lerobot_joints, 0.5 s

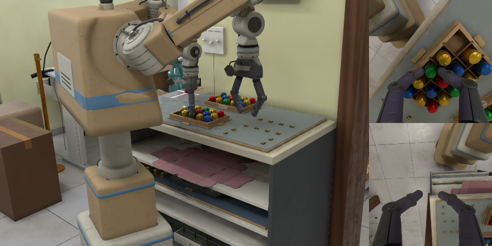R joints 131 38 -118 128 -70 24 71, 316 -260 182, 0 0 -100, -26 96 0, 30, tips 0 -24 146, 0 23 146. L joints 102 21 -115 107 -67 5 60, 362 182 48, 0 1 -100, 42 91 0, 25, tips 0 22 146, 0 -20 147. Torso joints 551. Base. Camera -338 -1240 550, 40 86 -32, 90 -44 -4
{"right_j1.pos": 131.1, "right_j2.pos": 38.2, "right_j3.pos": -117.6, "right_j4.pos": 127.5, "right_j5.pos": -70.1, "right_j6.pos": 23.9, "right_j7.pos": 70.7, "right_grip.pos": 24, "right_thumb_x.pos": 0.0, "right_thumb_y.pos": -23.7, "right_thumb_z.pos": 145.8, "right_index_x.pos": 0.0, "right_index_y.pos": 23.1, "right_index_z.pos": 146.4, "left_j1.pos": 102.5, "left_j2.pos": 20.5, "left_j3.pos": -115.2, "left_j4.pos": 106.5, "left_j5.pos": -67.1, "left_j6.pos": 4.8, "left_j7.pos": 59.9, "left_grip.pos": 20, "left_thumb_x.pos": 0.0, "left_thumb_y.pos": 21.7, "left_thumb_z.pos": 146.0, "left_index_x.pos": 0.0, "left_index_y.pos": -20.0, "left_index_z.pos": 146.9, "t1.pos": 551.2, "forward.pos": 0.0, "left.pos": 0.0, "turn_left.pos": 0.0}

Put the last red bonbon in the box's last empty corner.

{"right_j1.pos": 131.2, "right_j2.pos": 38.2, "right_j3.pos": -117.6, "right_j4.pos": 127.6, "right_j5.pos": -70.1, "right_j6.pos": 23.9, "right_j7.pos": 70.7, "right_grip.pos": 24, "right_thumb_x.pos": 0.0, "right_thumb_y.pos": -23.1, "right_thumb_z.pos": 145.7, "right_index_x.pos": 0.0, "right_index_y.pos": 22.7, "right_index_z.pos": 146.4, "left_j1.pos": 104.7, "left_j2.pos": 21.3, "left_j3.pos": -113.9, "left_j4.pos": 108.0, "left_j5.pos": -68.6, "left_j6.pos": 6.8, "left_j7.pos": 60.7, "left_grip.pos": 24, "left_thumb_x.pos": 0.0, "left_thumb_y.pos": 23.2, "left_thumb_z.pos": 146.1, "left_index_x.pos": 0.0, "left_index_y.pos": -22.8, "left_index_z.pos": 146.8, "t1.pos": 551.2, "forward.pos": 0.0, "left.pos": 0.0, "turn_left.pos": 0.0}
